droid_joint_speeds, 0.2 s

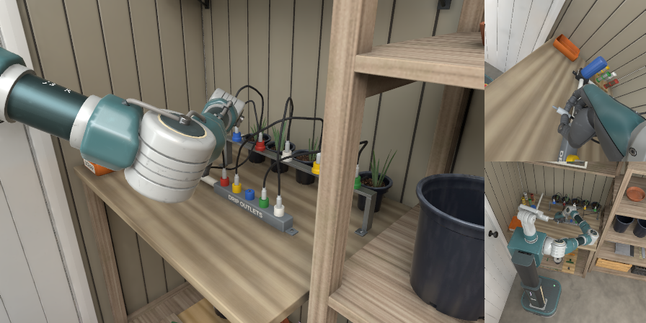R joints 57 38 -71 86 94 -61 -55, 529 -46 78, 2 0 -100, -1 100 0, 0, tips 18 38 106, 18 57 108, 6 45 63, -10 43 56, -22 41 51. Torso joints 749. Base. Camera 112 -748 480, 57 71 -41, 78 -63 -2

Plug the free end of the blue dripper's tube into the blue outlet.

[-0.03, 0.45, 0.09, 0.68, -0.55, 0.50, 0.14, 1.00, 0.000, 0.000, 0.000, 0.000, 0.000, 0.000, 0.000, 0.000, 0.000, 0.000, 0.000, 0.000, 0.000, 0.000, 0.000, 0.000, 0.000, 0.000, 0.00]
